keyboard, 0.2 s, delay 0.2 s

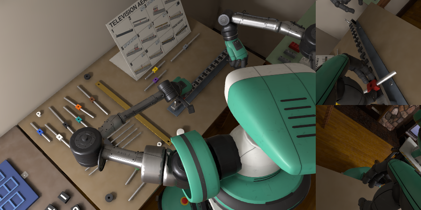R 339 919 713, 1 100 -3, 56 -3 -82, 28, tips 15 25 124, 24 68 125, 6 68 125, -10 40 66, -22 39 60. L 101 969 578, -8 99 13, -69 4 -72, 19, tips 15 -31 123, 24 -65 125, 6 -66 125, -10 -42 57, -22 -42 51. Base. Camera 1835, 0 87 48, 100 0 0

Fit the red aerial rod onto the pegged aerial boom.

R> x1 L> r6 z13 thumb 0 3 0 little 0 1 3
